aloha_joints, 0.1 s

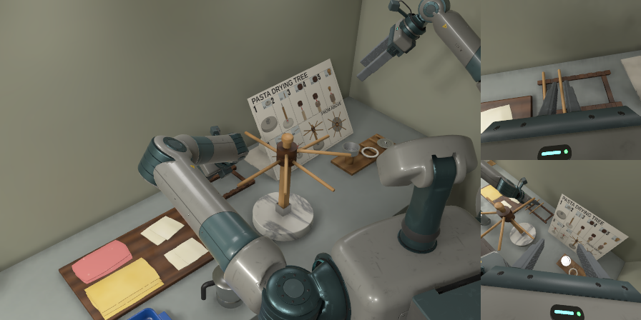R joints 98 48 -61 75 -79 90 -20, 733 -310 415, 37 49 -79, 80 -60 0, 85. L joints 102 20 -125 84 -116 59 97, 820 178 71, 56 19 -80, 32 -95 0, 18. Torso joints 653. Base. Camera -448 525 1156, 74 -27 -61, -35 -94 -1
[1.776, 0.353, -2.175, 1.466, -2.033, 1.028, 1.689, 0.14, 1.714, 0.829, -1.057, 1.317, -1.376, 1.579, -0.346, 0.66, 0.653, 0.000, 0.000, 0.000]

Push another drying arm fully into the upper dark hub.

[1.746, 0.346, -2.177, 1.426, -2.048, 1.008, 1.684, 0.14, 1.714, 0.828, -1.058, 1.316, -1.376, 1.579, -0.346, 0.66, 0.653, 0.000, 0.000, 0.000]
